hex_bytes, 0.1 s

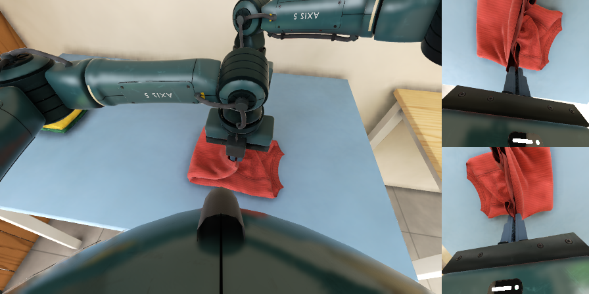R 56 364 409, -2 99 -14, -98 1 21, 4. L 35 363 263, 3 99 16, 98 1 -20, 4. Base. Head 0 52. Camera 1286, 0 79 62, 100 0 0

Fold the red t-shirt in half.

7EE77486E7968187D5FEB7E288E86B8537EF80EFEC800800800800800
